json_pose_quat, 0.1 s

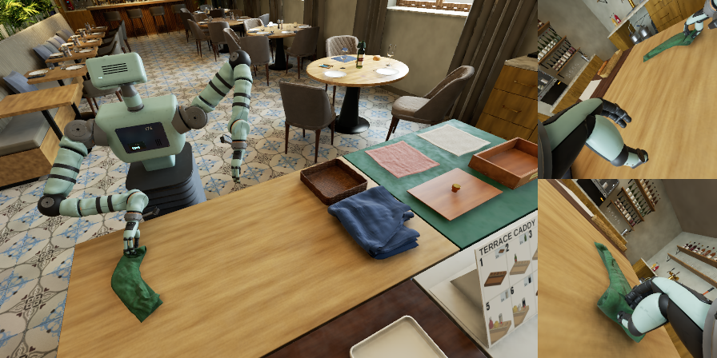R 449 -96 17, 35 -10 -93, 90 -26 36, 5, tips 14 35 101, 18 51 103, 4 53 104. L 324 361 181, 0 0 -100, -96 29 0, 48, tips 12 -9 105, 18 -70 105, 4 -70 105. Base. Camera 1218 313 853, -77 16 -62, 25 97 -6
{"right": {"position": [0.449, -0.096, 0.017], "rotation": [0.148, 0.785, 0.591, 0.109], "gripper": 0.005, "thumb": [0.014, 0.035, 0.101], "index": [0.018, 0.051, 0.103], "middle": [0.004, 0.053, 0.104]}, "left": {"position": [0.324, 0.361, 0.181], "rotation": [0.002, 0.594, -0.804, 0.000], "gripper": 0.048, "thumb": [0.012, -0.009, 0.105], "index": [0.018, -0.070, 0.105], "middle": [0.004, -0.070, 0.105]}, "base": [0.000, 0.000, 0.000]}

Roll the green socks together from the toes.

{"right": {"position": [0.451, -0.096, 0.016], "rotation": [0.147, 0.785, 0.592, 0.109], "gripper": 0.000, "thumb": [0.017, 0.060, 0.087], "index": [0.016, 0.030, 0.094], "middle": [0.004, 0.042, 0.100]}, "left": {"position": [0.325, 0.361, 0.181], "gripper": 0.049, "middle": [0.004, -0.069, 0.105]}}
